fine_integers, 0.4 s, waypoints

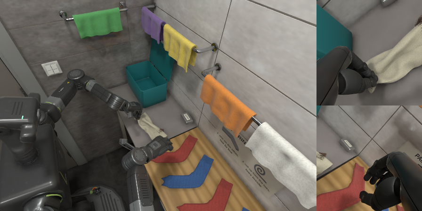R 516 -90 995, 32 13 -94, 88 33 35, 21, tips 15 29 124, 21 64 125, 4 65 125, -13 65 121, -28 67 109. L 510 219 890, 2 1 -100, -98 -21 -2, 0, tips 15 -43 125, 23 -48 125, 5 -52 127, -13 -47 122, -27 -49 109. Base. Camera 310 -476 1755, 30 61 -73, 90 -44 0
51611,-8993,99540,16583,23955,4342,2098,1507,2869,12409,2088,6436,12500,413,6499,12495,-1259,6544,12142,-2782,6707,10924,51018,21852,89006,-24311,19566,-91,0,1484,-4317,12529,2261,-4780,12487,483,-5157,12721,-1292,-4707,12178,-2726,-4863,10920,0,0,0

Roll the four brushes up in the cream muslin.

51602,-8971,99542,16584,23954,4346,2166,1524,2936,12422,2098,6493,12527,416,6505,12492,-1257,6546,12209,-2774,6714,10922,53438,22127,92212,-22843,21174,-1428,0,1754,-6685,11576,1960,-3608,11990,481,-4147,12222,-1291,-4732,12175,-2712,-4943,10919,-1,2,0
